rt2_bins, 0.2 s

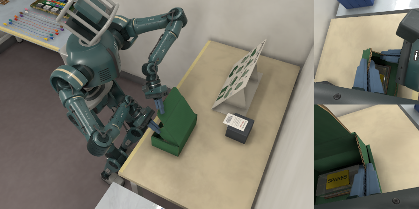R 429 -99 146, 82 -2 -57, -4 -100 -3, 2. L 428 -62 255, 49 -44 -75, -83 0 -55, 2. Base. Camera 855 -837 1361, -32 56 -77, 89 46 -4

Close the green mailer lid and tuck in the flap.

0 125 128 131 129 134 128 205 128 128 128 128 128 128 254 128 128 128
